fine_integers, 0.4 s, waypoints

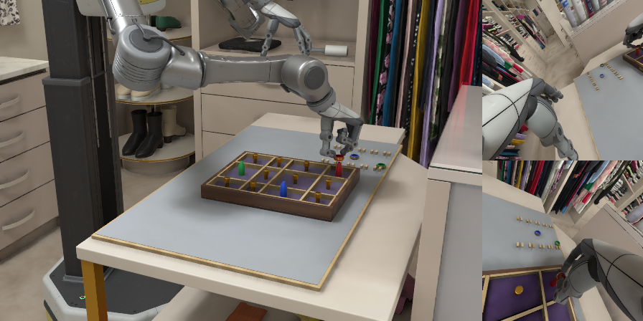R 659 -284 83, 0 0 -100, 79 61 0, 6, tips 17 35 122, 19 67 124, 7 48 68, -11 46 60. L 475 105 242, 0 0 -100, -100 0 0, 104, tips 9 10 133, 25 -112 135, 6 -113 135, -11 -113 131. Base. Camera 701 -1606 563, -19 92 -35, 98 20 0
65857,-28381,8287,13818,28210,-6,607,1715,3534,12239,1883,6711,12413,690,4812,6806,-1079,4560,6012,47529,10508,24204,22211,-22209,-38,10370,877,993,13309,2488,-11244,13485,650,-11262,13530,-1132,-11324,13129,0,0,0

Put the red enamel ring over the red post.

65886,-28317,7841,13813,28198,12,0,1808,4391,12031,2012,5819,12015,691,4814,6797,-1076,4523,6079,47543,10532,24194,22211,-22206,-28,10370,877,993,13309,2488,-11243,13485,650,-11262,13530,-1132,-11324,13129,-2,-1,0
